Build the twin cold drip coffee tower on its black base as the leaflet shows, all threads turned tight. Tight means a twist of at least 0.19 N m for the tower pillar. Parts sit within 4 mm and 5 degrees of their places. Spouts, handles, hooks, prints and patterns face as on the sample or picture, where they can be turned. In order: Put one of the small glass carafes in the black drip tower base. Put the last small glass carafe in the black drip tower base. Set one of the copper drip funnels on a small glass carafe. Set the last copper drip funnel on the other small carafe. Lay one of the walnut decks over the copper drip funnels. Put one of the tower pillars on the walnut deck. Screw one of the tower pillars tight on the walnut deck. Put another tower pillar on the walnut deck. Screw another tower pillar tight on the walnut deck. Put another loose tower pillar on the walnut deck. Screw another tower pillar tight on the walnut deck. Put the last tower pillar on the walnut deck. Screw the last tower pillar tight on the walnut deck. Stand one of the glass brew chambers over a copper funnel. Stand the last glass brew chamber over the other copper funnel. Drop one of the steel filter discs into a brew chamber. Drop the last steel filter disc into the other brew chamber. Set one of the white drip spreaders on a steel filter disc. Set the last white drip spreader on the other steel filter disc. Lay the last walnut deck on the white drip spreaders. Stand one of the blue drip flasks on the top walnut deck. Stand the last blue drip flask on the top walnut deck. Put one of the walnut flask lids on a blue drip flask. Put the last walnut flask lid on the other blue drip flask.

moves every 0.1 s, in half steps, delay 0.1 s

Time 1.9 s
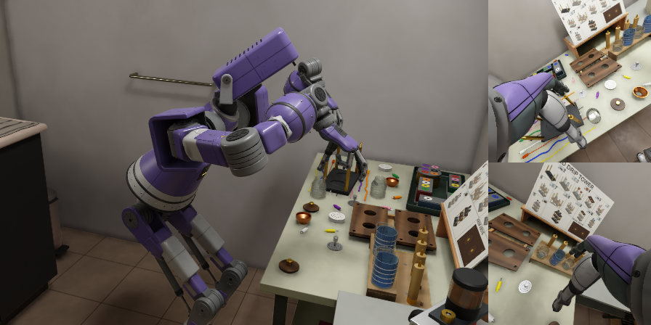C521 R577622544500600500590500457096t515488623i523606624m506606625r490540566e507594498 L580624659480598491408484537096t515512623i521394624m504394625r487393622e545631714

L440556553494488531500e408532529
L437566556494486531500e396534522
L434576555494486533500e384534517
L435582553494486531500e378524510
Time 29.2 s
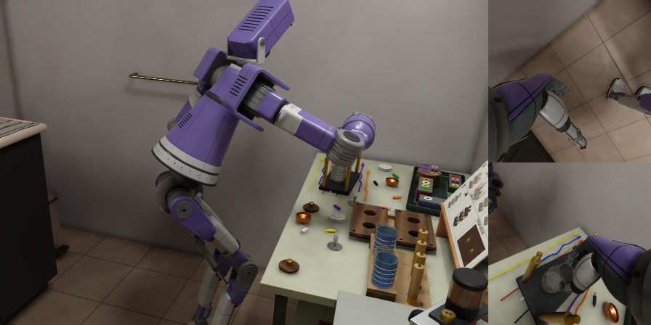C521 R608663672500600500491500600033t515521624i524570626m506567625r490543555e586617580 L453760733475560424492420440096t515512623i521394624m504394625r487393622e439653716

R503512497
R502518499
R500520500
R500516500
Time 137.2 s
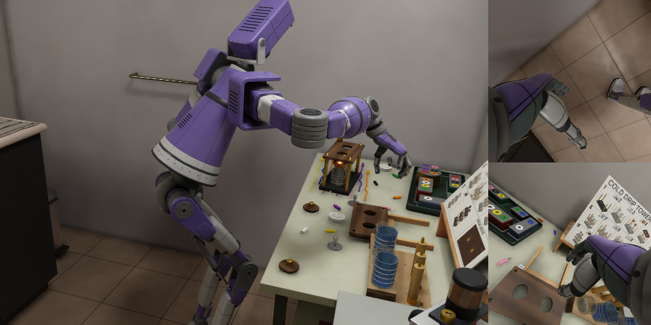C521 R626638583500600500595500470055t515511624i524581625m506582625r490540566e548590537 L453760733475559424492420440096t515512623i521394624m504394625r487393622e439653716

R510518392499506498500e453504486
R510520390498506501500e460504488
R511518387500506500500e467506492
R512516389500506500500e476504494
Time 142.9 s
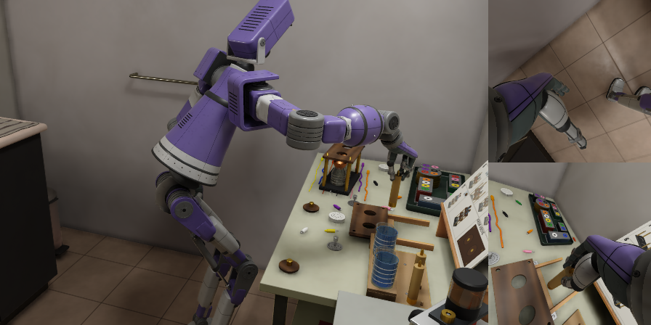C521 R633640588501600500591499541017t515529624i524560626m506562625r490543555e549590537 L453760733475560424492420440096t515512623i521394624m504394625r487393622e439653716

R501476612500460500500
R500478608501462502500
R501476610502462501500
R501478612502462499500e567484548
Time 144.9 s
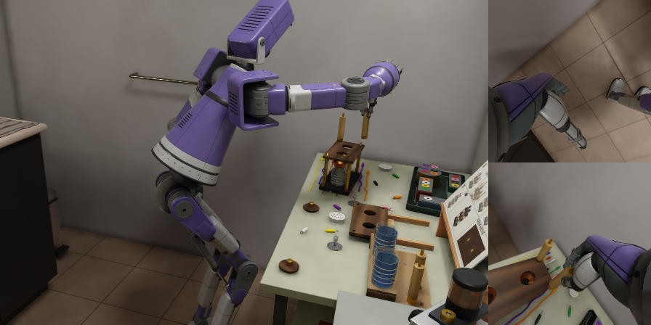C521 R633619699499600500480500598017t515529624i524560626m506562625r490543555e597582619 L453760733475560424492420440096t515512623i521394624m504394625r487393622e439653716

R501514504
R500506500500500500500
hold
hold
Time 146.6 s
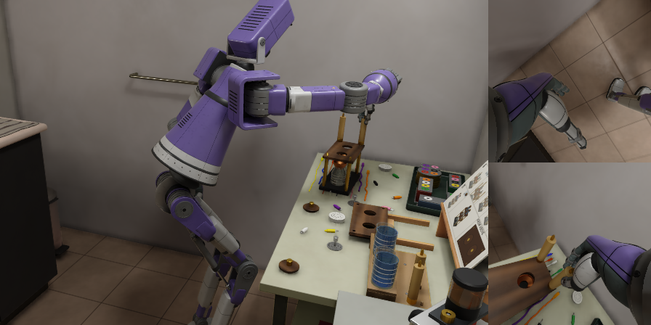C521 R633627701497600502480498598017t515529624i524560626m506562625r490543555e597586621 L453760733475560424492420440096t515512623i521394624m504394625r487393622e440653716

R502502499498566499500e501468442
R502502499498582501500
R502502499500588500500e494438462
R502502499500588500500
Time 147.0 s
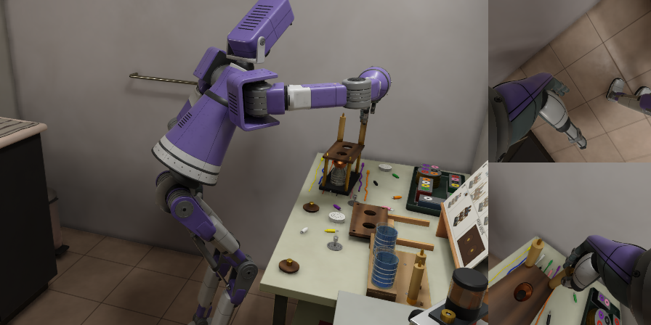C521 R633627701499600501527499596017t515529624i524560626m506562625r490543555e597580611 L453760733475560424492420440096t515512623i521394624m504394625r487393622e440652716

R502502499500590500500
R500502500498594501500
R502502499498602501500
R502502501498608501500
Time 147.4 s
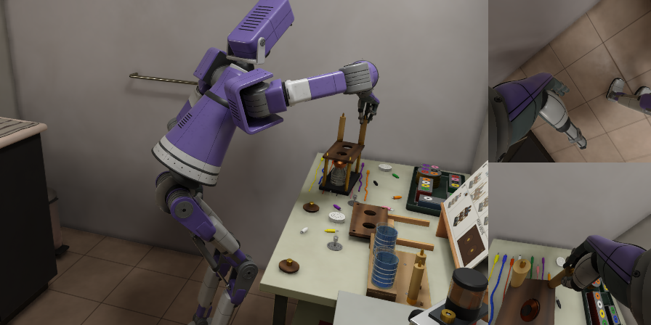C521 R633627701500600501574499567017t515529624i524560626m506562625r490543555e595568612 L453760733475560424492420440096t515512623i521394624m504394625r487393622e439653716

R502502501498614501500
R502502501498614501500
R502502501498614501500e471510614
R500502500498596501500
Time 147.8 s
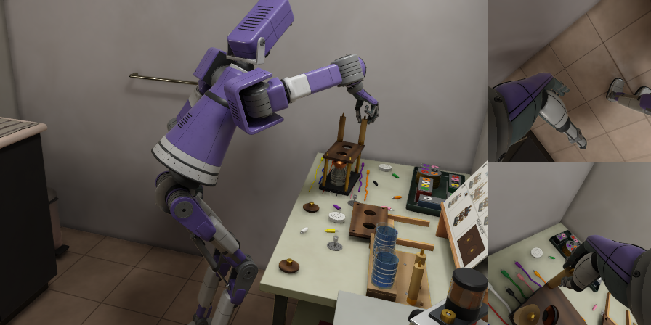C521 R634627701500600501599500485017t515528624i524559626m506561625r490543555e592565629 L453760733475560424492420440096t515512623i521394624m504394625r487393622e439653716

R498502501500570500500i499493497
R498502501500540500500
R499502502501518502500
hold
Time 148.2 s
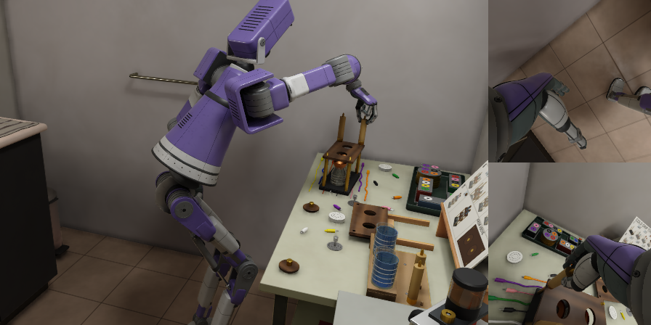C521 R634627701501600500584499446017t514528624i524559625m506561625r490543555e587568644 L453760733475560424492420440096t515512623i521394624m504394625r487393622e439653716

hold
R501502502500496500500t504515496i498493498m499494497
R501502502500488500500t502506499i499497499m500497499
R500502500500472500500t500499500i500501500m501500500
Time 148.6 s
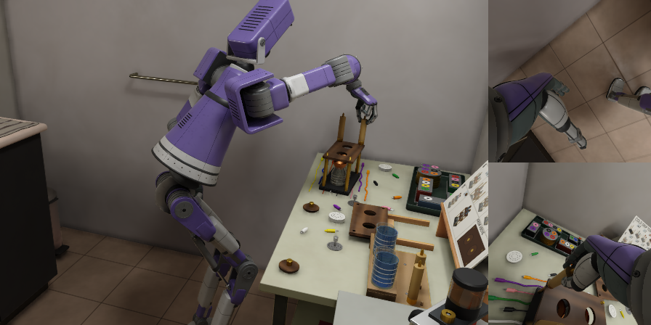C521 R634627701500600500583500445017t514529624i524559625m506562625r490543555e587569644 L453760733475560424492420440096t515512623i521394624m504394625r487393622e439653716

R500502500500454500500t500499500m501501500e514480453
R501502502500430500500t500498500i500501500m500502500
R500500500500408500500t499498500i500502500m500502500
R499500498500396500500t499496500i500505500m500505500r500500501e525494402
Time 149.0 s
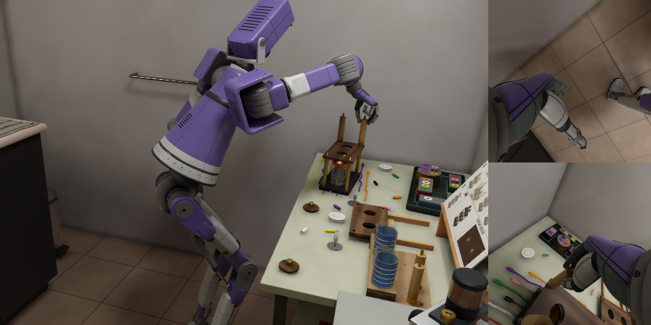C521 R634628701500600500598500482022t515526624i524561625m507564625r490543555e590566636 L453760733475559424492420440096t515512623i521394624m504394625r487393622e439653716

R499498498500396500500t500495500i500509500m500506500r500498505
R500498500501394502500t500498500r500497506
R502500499501396502500t501500500r500498507e516532427
R504500499502402499500r500499505
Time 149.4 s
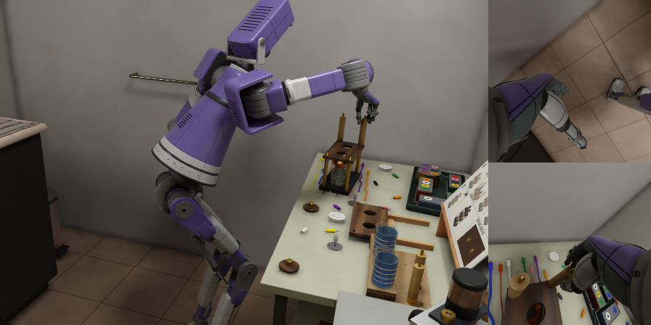C521 R633627701500600499584501554033t514522624i524570625m507570625r490540561e594567617 L453760733475559424492420440096t515512623i521394624m504394625r487393622e439653716

R502500499502408499500r500500504
R502502499501410502500
R502498501501410502500i499500500e510572516
R502500499500408500500
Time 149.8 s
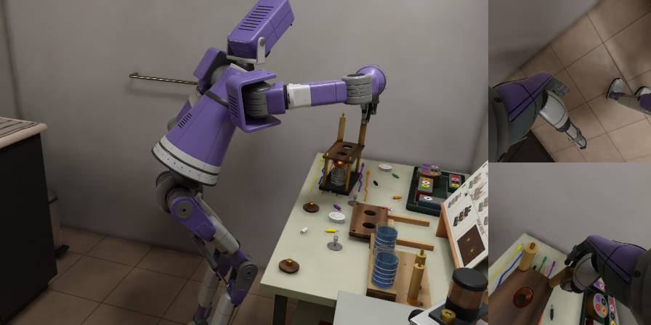C521 R634627701500600499540501592033t515523624i524570625m507570625r490540565e597576610 L453760733475560424492420440096t515512623i521394624m504394625r487393622e440653716

R499504498500402500500
R500500500502406499500
R501502502500424500500
R501500502499446498500
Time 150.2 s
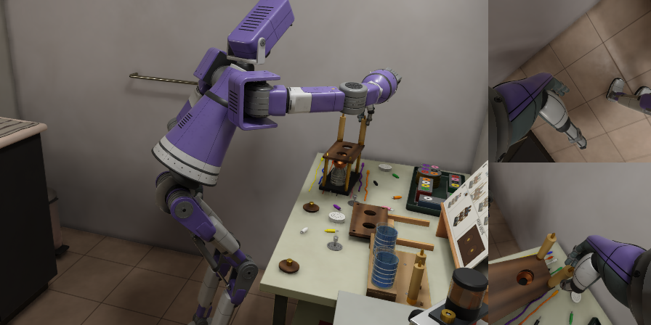C521 R634627701499600501469499595033t515523624i523570625m507570625r490540566e597587622 L453760733475560424492420440096t515512623i521394624m504394625r487393622e439653716

R500500500499472498500
R499500498
hold
hold
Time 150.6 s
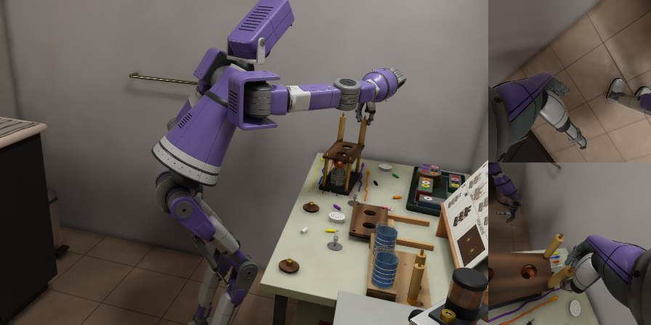C521 R634627701500600501453499588033t515523624i523570625m507570625r490540566e594586634 L453760733475560424492420440096t515512623i521394624m504394625r487393622e439653716

Rt500505500i500496500m500496500
Ri500495500m500495500
Rt500505500i500495500m500495500
Rt500504500i500495500m500495500
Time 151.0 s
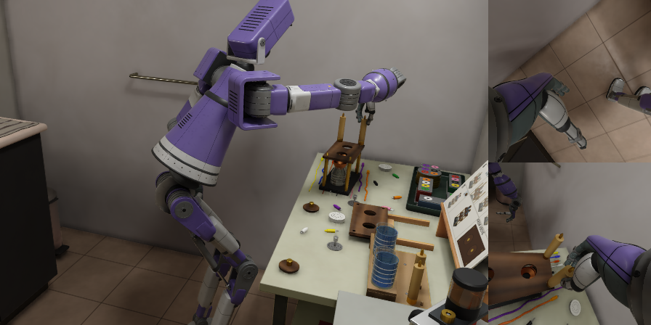C521 R634627701500600500453500588025t515527624i523566625m507566625r490540566e594586634 L453760733475560424492420440096t515512623i521394624m504394625r487393622e439653716

Rt500499500i500495500m500495500
Rt500499500i500499500m500495500
Rm500495500
Rt500504499i500497499m500499499
Rt501510498i500494499m499497498r500500498
Rt501514497i499492498m499495497r500500497
R502500499500508500500t501512497r500500497
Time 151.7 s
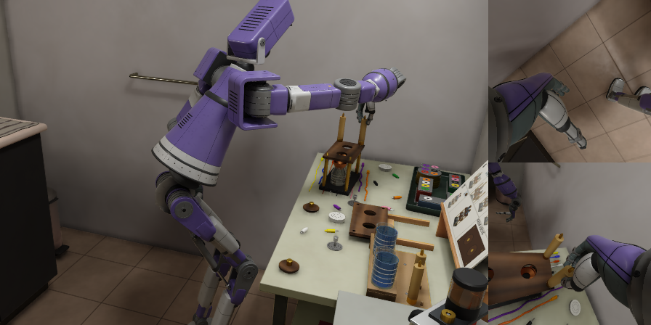C521 R634627701500600500453500588019t515528624i524563626m506561625r490540565e594586634 L453760733475560424492420440096t515512623i521394624m504394625r487393622e439653716

R502500499500528500500t501512497i499492498m500495498r500500497
R500500500500552500500r500500497
R500500500500578500500m500496499r500500497
R500500500500594500500t501514496i498491497r500500497e510482408
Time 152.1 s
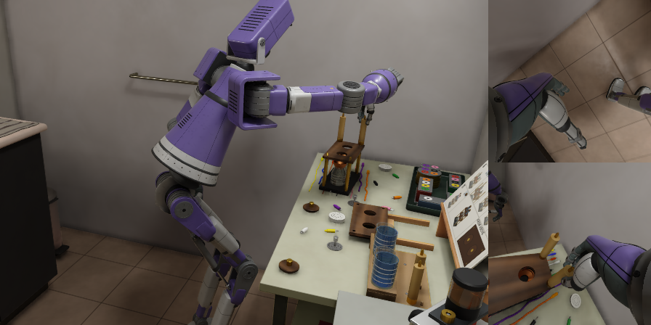C521 R634627701500600500471500596017t515529624i525562626m506560624r490540561e596587624 L453760733475560424492420440096t515512623i521394624m504394625r487393622e439653716

R500500500502598499500t502516495m500495498r500501497
R498500501502594501500t502518495i497490497m500494498
R498500501502592501500r500501498
R499500502501594502500r500501499
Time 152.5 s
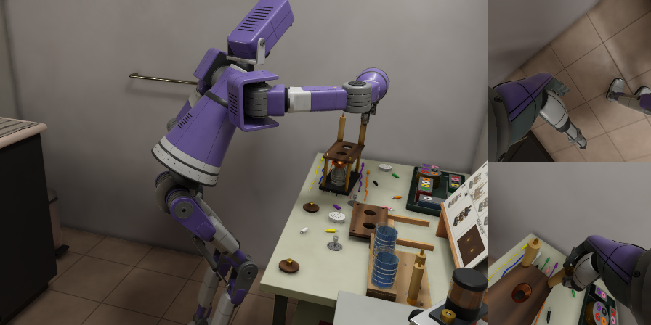C521 R634627701500600500536500593017t514529624i524562626m506559625r490541557e598582610 L453760733475560424492420440096t515512623i521394624m504394625r487393622e439653716

R499500502500598500500t503517495r500501499e496476530
R499500504500604500500
R499500504500606500500
R501500504500606500500e486484587
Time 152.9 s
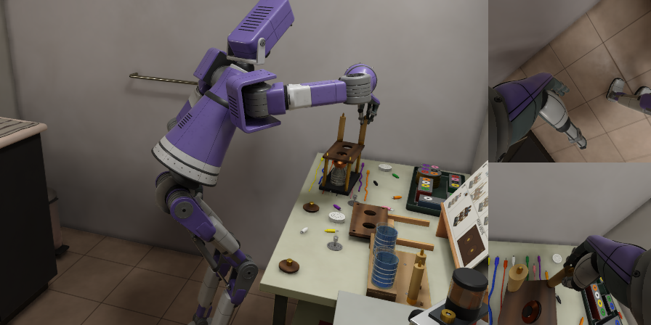C521 R634627701500600500587500549017t513529624i524561626m506559625r490542556e597576614 L453760733475560424492420440096t515512623i521394624m504394625r487393622e439653716

R501500504500610500500t505518495r500501500
R499500504500608500500
R499500504498594501500e468500598
R499500504498572501500t507519495m500495498
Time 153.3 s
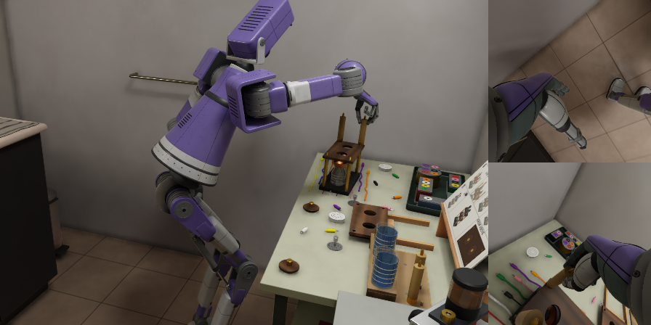C521 R634627700500600501597500476017t512528624i523560626m506559625r490543556e593575632 L453760733475560424492420440096t515512623i521394624m504394625r487393622e439653716

R499500504500546500500
hold
hold
R502500506501496502500t507517495i499492497
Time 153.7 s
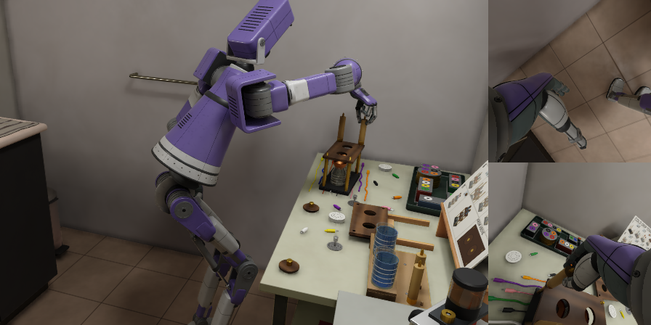C521 R634627700501600500583499444017t512529624i523561626m506560625r490543556e589575642 L453760733475560424492420440096t515512623i521394624m504394625r487393622e439653716

R502500506501490502500t503508498i499496499m500498499
R502500506501474502500t500499500i500501500m500501500
R502500506501454502500e515486457
R501500504501428502500t500499500i500502500m500501500
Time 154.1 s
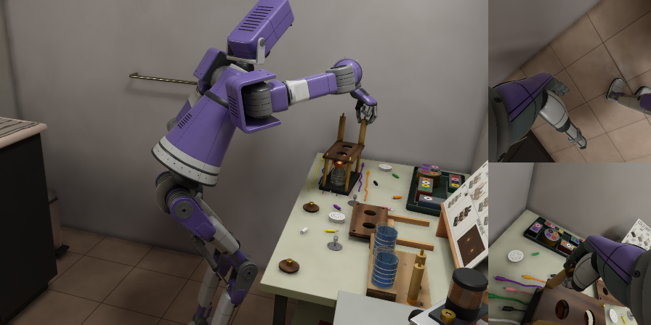C521 R634627701501600500588499452019t512527624i523561626m506561625r490543556e590575640 L453760733475560424492420440096t515512623i521394624m504394625r487393622e439653716

R498500501501408502500t500499500i500503500m500501500
R498502499500396500500t500497500i500504500m500503500e523500403
R499500498500396500500t502494500i500508500m500509500r500498504
R500500500501396502500t502496500m500507500r500497506
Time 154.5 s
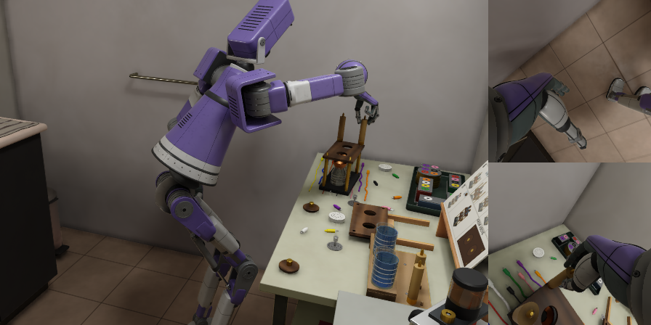C521 R634628701500600500600500510024t512525625i523564626m506563626r490543556e595573624 L453760733475560424492420440096t515512623i521394624m504394625r487393622e440653716

R500500500501396502500t502500500r500497507e509522435
R500500500501400502500r500499505
R502498499500402500500t501502500r500500504
R502498499502406501500
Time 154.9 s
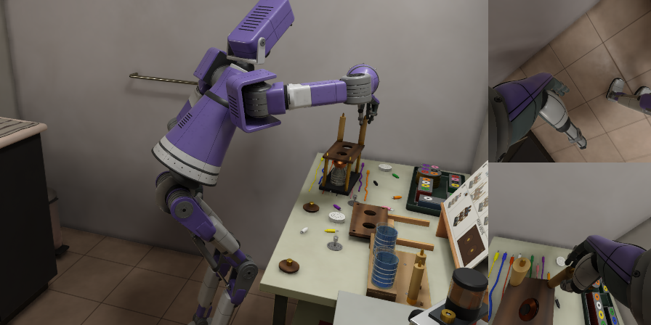C521 R633628701500600499567500574034t514522625i523571626m506570626r490540564e597577611 L453760733475559424492420440096t515512623i521394624m504394625r487393622e439653716

R502500499502404501500
R502502499500404500500
R500502500500400500500
R501500502500410500500
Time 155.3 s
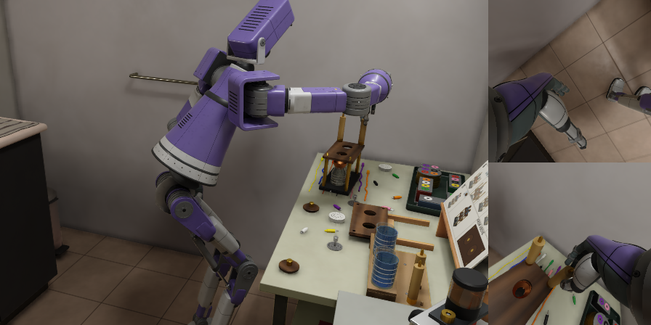C521 R634627701500600500506500600033t515523625i523571626m506570626r490540566e598586614 L453760733475560424492420440096t515512623i521394624m504394625r487393622e439653716

R499500502500428500500
R498500501499452498500
R499500498499478498500
R501500498
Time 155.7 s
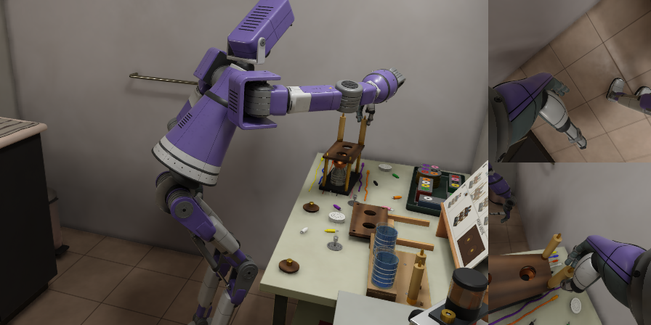C521 R634627701499600500455499589033t515523625i523571626m506570626r490540566e594587632 L453760733475560424492420440096t515512623i521394624m504394625r487393622e439653716

hold
hold
Rt500506500i500494500m500494500
hold
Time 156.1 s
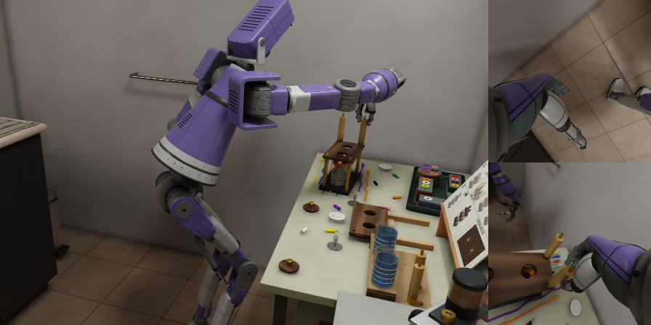C521 R634627701500600500453500588032t515523625i523571626m506570626r490540566e594587634 L453760733475560424492420440096t515512623i521394624m504394625r487393622e439653716

Rt500506500i500494500m500494500
Rt500501500i500494500m500494500
Ri500494500m500494500
Ri500499499m500494499
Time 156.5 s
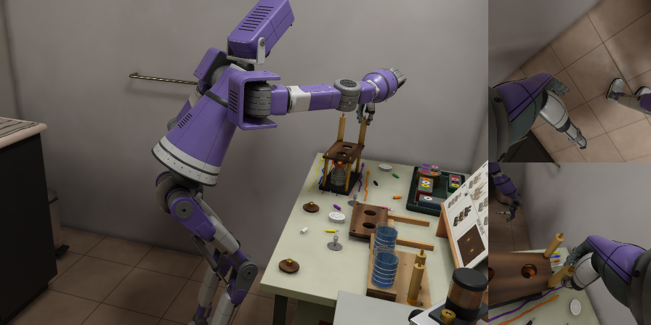C521 R634627701500600500453500588021t515528625i523564626m506563626r490540566e594587634 L453760733475560424492420440096t515512623i521394624m504394625r487393622e439653716

Rt501506499i500496499m500498499
Rt501513497i499494498m500497498r500500498
Rt502515496i499492498m500495497r500500497
Rr500500497
R500500500500510500500i499491497m500494497r500500497
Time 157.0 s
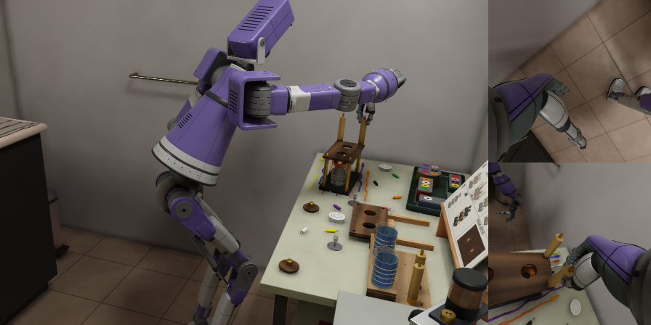C521 R634628701500600500453500588018t515529625i524563626m506560625r490540564e594587634 L453760733475560424492420440096t515512623i521394624m504394625r487393622e439653716

R500500500500532500500m500494498r500500497e518502443
R500500500500558500500r500500497
R499500498500584500500
R500500500502598499500t502516496r500501497e510478408
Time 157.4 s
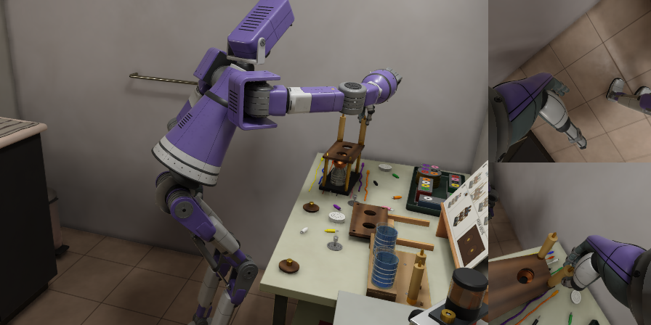C521 R634628701500600499480501598017t514529624i525562626m506559625r490540560e597587624 L453760733475560424492420440096t515512623i521394624m504394625r487393622e439653716

R498500501502598499500t503518495i498490497m500494497
R498500501502594499500t503519494m499493497r500501498
R499500502502592501500t504519494r500501498
R499500502501592502500e497478511
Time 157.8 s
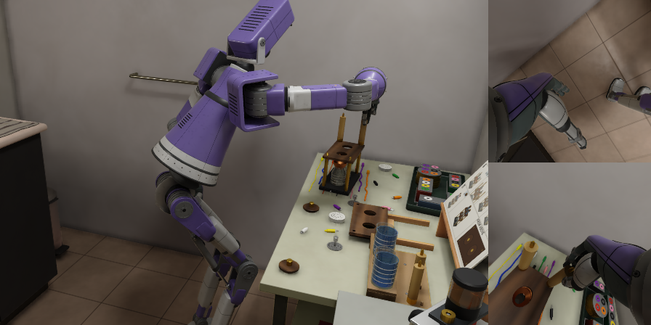C521 R634628701500600500547500588016t513529624i525562625m506559625r490541557e597581610 L453760733475560424492420440096t515512623i521394624m504394625r487393622e439653716

R499500502500598500500r500501499
R499500504500602500500
R499500504499606498500e490476577
R502500506499608498500
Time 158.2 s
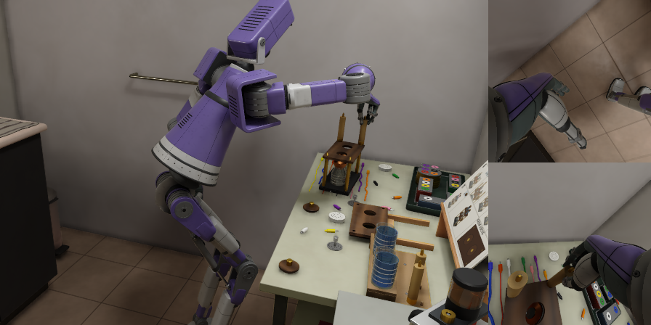C521 R634628700499600500593500537016t513529624i524561625m505559625r490542556e597577615 L453760733475560424492420440096t515512623i521394624m504394625r487393622e439653716

R502500506500606500500t506519494r500501500
R501500504500606500500e473502607
R499500504498590501500t508520494e468498596
R500500506498568501500
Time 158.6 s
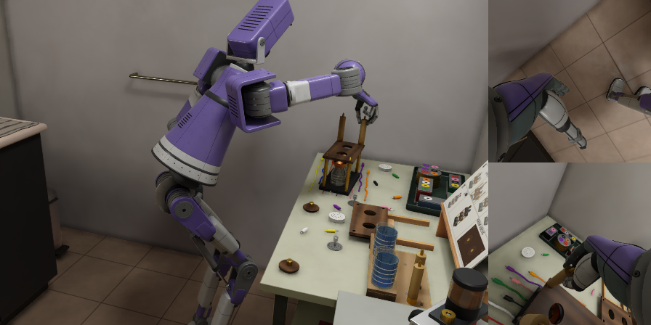C521 R634628700500600501594500466016t511529624i524560625m505559625r490543556e593575633 L453760733475560424492420440096t515512623i521394624m504394625r487393622e439653716

R502500506500540500500
Rt509520494i498491497
hold
R502500506
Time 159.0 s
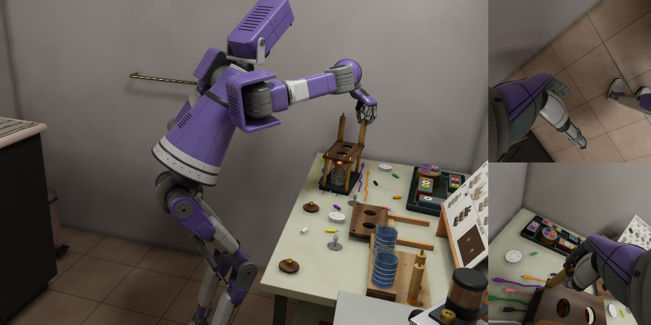C521 R634628700500600500583500444016t512529624i524560625m505559625r490543556e589576643 L453760733475560424492420440096t515512623i521394624m504394625r487393622e439653716

Rt508516496i498493498m500495498
R502500506500496500500t503506499i499497499m500498499
R502500506500492500500t500499500i501500500m500501500
R501500504501476502500t500499500i500501500m500501500
